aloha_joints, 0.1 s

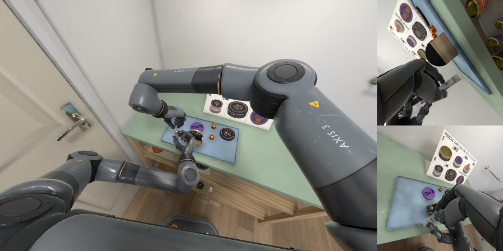R joints 103 10 -89 69 -103 99 -56, 495 124 968, -3 -1 -100, 68 -73 -1, 4, tips 17 36 123, 24 55 124, 6 57 124, -14 43 56. L joints 36 40 -89 112 -45 -99 18, 481 111 903, 66 75 -6, -75 66 7, 15, tips 17 -29 124, 25 -61 125, 6 -59 124, -13 -42 58. Torso joints 649. Base. Camera 127 11 1401, 65 9 -75, 14 -99 0
[0.624, 0.703, -1.557, 1.960, -0.792, -1.721, 0.306, 0.15, 0.017, -0.029, 0.124, 0.025, -0.061, 0.125, 0.006, -0.059, 0.124, -0.013, -0.042, 0.058, 1.801, 0.174, -1.551, 1.207, -1.794, 1.736, -0.981, 0.04, 0.017, 0.036, 0.123, 0.024, 0.055, 0.124, 0.006, 0.057, 0.124, -0.014, 0.043, 0.056, 0.649, 0.000, 0.000, 0.000]

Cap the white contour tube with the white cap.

[0.624, 0.702, -1.557, 1.959, -0.792, -1.721, 0.306, 0.01, 0.018, -0.037, 0.122, 0.025, -0.055, 0.124, 0.006, -0.056, 0.123, -0.014, -0.042, 0.058, 1.797, 0.172, -1.555, 1.206, -1.796, 1.731, -0.979, 0.00, 0.018, 0.046, 0.120, 0.024, 0.051, 0.123, 0.006, 0.052, 0.122, -0.013, 0.043, 0.056, 0.649, 0.000, 0.000, 0.000]
